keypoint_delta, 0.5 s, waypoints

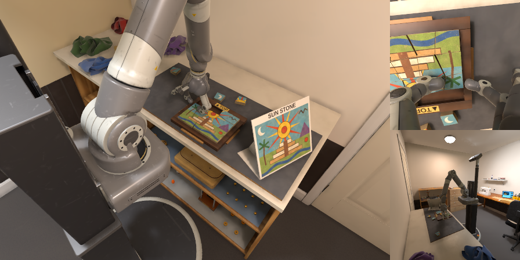R 20 724 797, -3 100 4, -66 -5 75, 39, tips 0 -33 158, 30 119 162, 0 29 160, -30 120 161. Base. Camera 1570, 2 74 67, 100 -3 0

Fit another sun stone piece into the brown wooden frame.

R576458525487499485524499517t500500500i500504497m500501500r500502497 B500500500
